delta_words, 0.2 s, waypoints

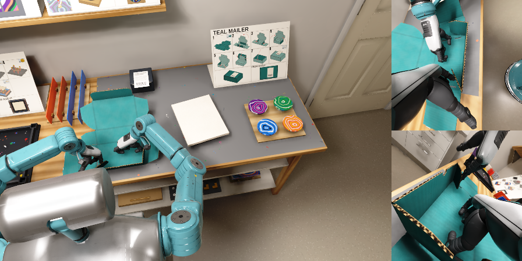R -306 1088 641, 3 100 1, -100 3 -9, 30, tips 16 16 107, 16 78 107, 6 44 74. L -442 1024 526, -26 89 -37, -51 -45 -73, 71, tips 15 12 123, 15 -105 124, 6 -43 74. Base. Camera 1887, 0 82 58, 100 0 0

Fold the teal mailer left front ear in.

R right 1 down 12 tipright 2 open 8t501500500i497515505m500500500 L right 9 down 6 near 6 tipnear 1 tipleft 1 open 1t500500500i501496499m500500500 B500500500
